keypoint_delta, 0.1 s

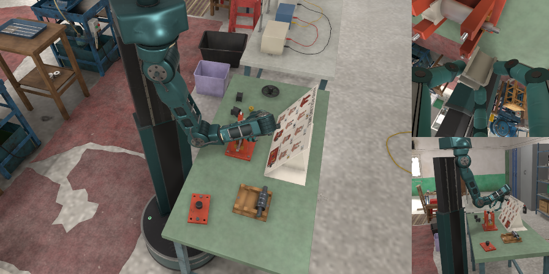R 145 1003 919, -41 84 35, -54 9 -84, 42, tips 0 -32 152, 25 14 151, -25 14 151. Base. Camera 1233, -2 75 66, 100 2 0

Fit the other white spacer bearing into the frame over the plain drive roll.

R504503542477501478504500496t500507498i496497499m504497498 B500500500
